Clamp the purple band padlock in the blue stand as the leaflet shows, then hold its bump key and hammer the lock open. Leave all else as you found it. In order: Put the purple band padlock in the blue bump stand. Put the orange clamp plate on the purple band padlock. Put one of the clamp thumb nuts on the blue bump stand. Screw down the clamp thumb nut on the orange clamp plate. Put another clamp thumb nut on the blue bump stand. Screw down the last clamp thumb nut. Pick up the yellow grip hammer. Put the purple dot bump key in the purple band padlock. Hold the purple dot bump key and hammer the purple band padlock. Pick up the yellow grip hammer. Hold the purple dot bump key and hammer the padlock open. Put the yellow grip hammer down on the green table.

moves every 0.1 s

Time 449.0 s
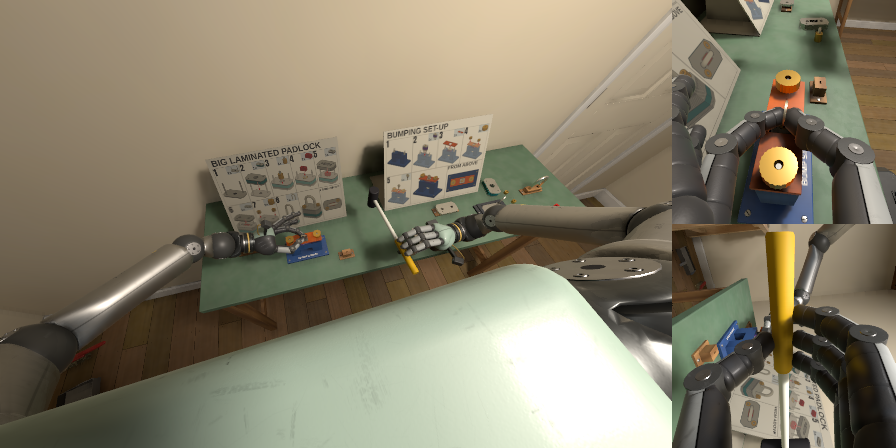C558 R550645320405499469500400502012t500484645i523515647m500513647r477512646e631573292 L472661337589534529530504405000t500508644i523422645m500495646r477423645e381601252 E484558

Lt500485492m500527484
Lt500487494m500524487
Lt500488494m500522488
Rr500489495 Lt500492497m500516492
hold
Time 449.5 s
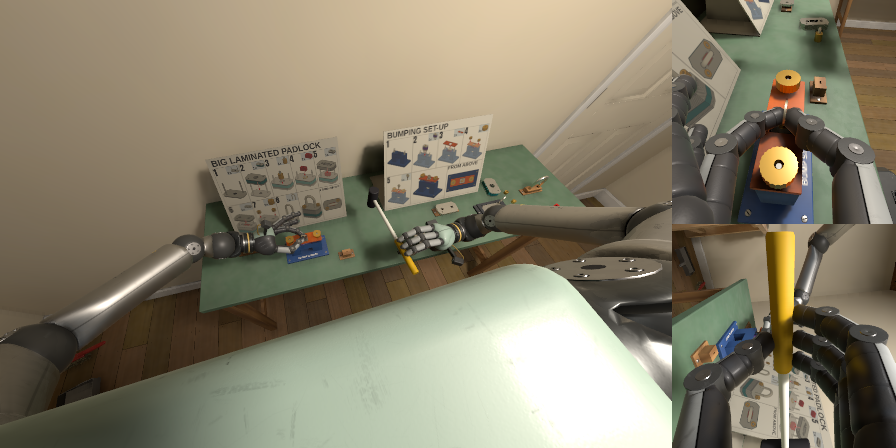C558 R550645320405499469501400502012t500484645i523515647m500513647r477512646e631573292 L472661337589534529530504405000t500508644i523423645m500495646r477424646e381601252 E484558

Lt500491496m500518491r500499499
R499499498 Lt500488494i500499500m500521488
Lt500486493m500524486
Lt500484492m500527484
Lt500490495i500501500m500519490r500501501
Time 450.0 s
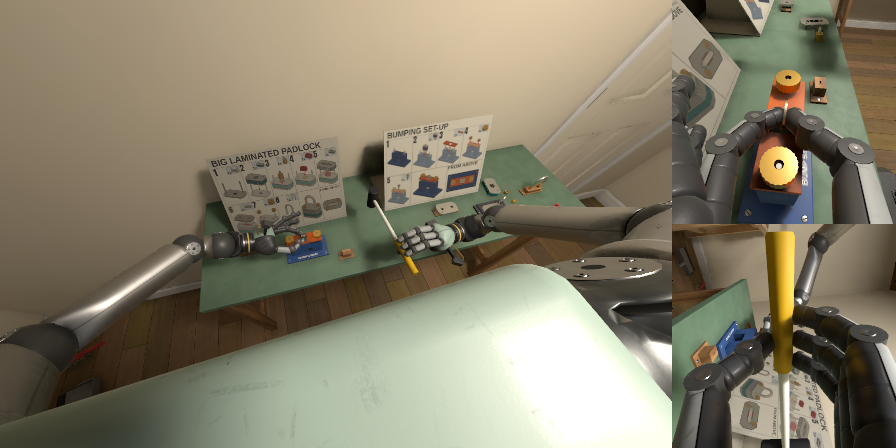C558 R550645320405499469501400502012t500484645i523515647m500513647r477512646e631573292 L472661337589534529530504405000t500508644i523422645m500495646r477423645e381601252 E484558

R495498496502500500500 Lt500488494m500522488
R487498492 Lt500485493m500525485r500500501
R478498486503499500500e500500500 Lt500483491i500499500m500528482r500499500
R471498481503499500500e499500503 Lt500481490m500531480
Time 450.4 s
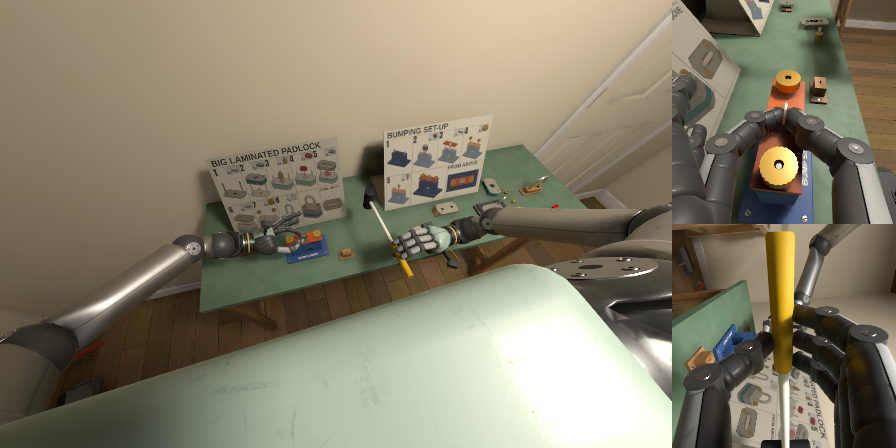C558 R545645317405500468501400499012t500484645i523515647m500513647r477512646e631573291 L472661337589534529530504405000t500508644i523423645m500495646r477422646e381601252 E484558

R466497479504499501500e498504502 Lt500481489m500532478r500499499
R462497476504499502500
R459497473504499502500 Lt500486493i500501500m500525485r500501500
R457496472504500502500 Lt500492497i500502500m500517492r500502501
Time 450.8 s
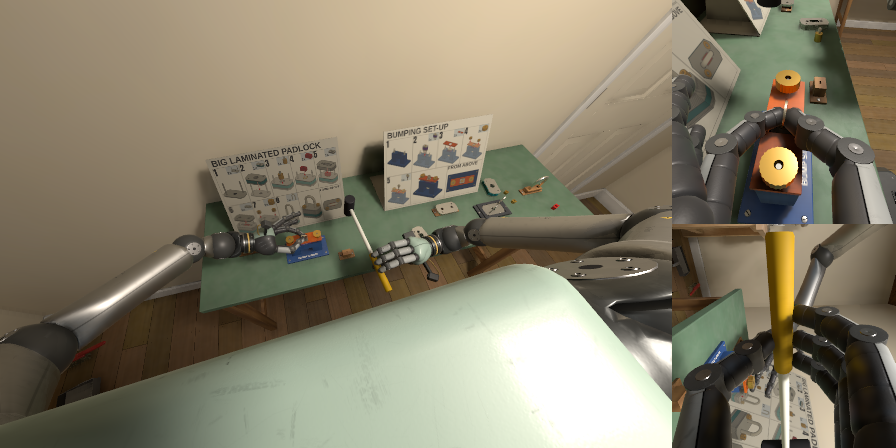C558 R528644307406499466503400495012t500484645i523515647m500513647r477512646e630576291 L473661337589534529530504405000t500508644i523423646m500495646r477422645e381601252 E484558

R459495472504500502500 Lt500493497i500501500m500516492
R461495472503500503500 Lt500491496i500499500m500518491r500501500
R464497476503500502500 Lt500492496m500516492
R465499480502500501500 Lr500499499
